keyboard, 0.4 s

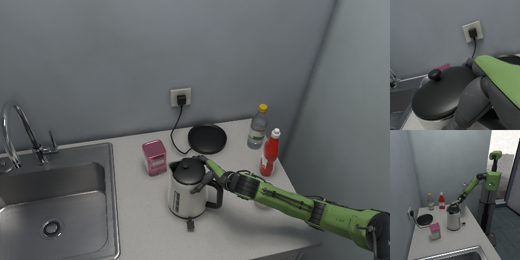R 20 948 702, -81 58 1, -5 -8 100, 96, tips 16 -13 121, 21 117 115, 4 116 119, -12 113 118. Camera 1122, 2 71 70, 100 -3 0

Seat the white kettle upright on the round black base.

> r8 ring 0 -2 0
